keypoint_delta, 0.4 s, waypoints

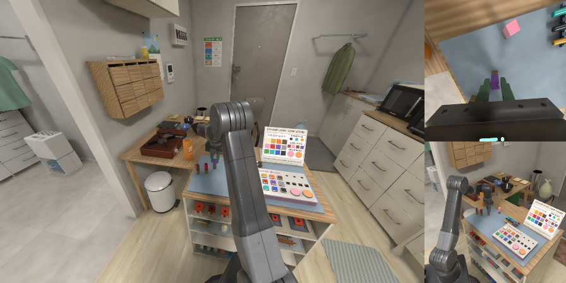R 17 562 686, 0 100 0, 93 0 -37, 23. Base. Camera 639, 0 52 85, 100 0 0

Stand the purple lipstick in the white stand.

R501492500521500491478500508 B500500500
